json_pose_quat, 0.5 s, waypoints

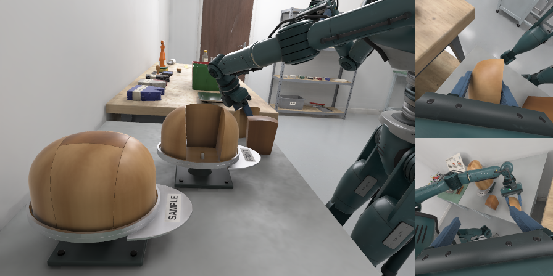R 299 -201 373, 30 77 -56, 77 -54 -34, 110. L 452 -111 71, -44 -40 -81, -67 74 0, 54. Base. Camera 366 857 326, 21 -92 -34, -97 -25 7
{"right": {"position": [0.299, -0.201, 0.373], "rotation": [0.339, -0.817, -0.336, -0.324], "gripper": 0.110}, "left": {"position": [0.452, -0.111, 0.071], "rotation": [0.291, 0.340, -0.887, 0.111], "gripper": 0.054}, "base": [0.000, 0.000, 0.000]}

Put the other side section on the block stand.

{"left": {"position": [0.452, -0.111, 0.094], "rotation": [0.290, 0.341, -0.887, 0.112], "gripper": 0.044}}
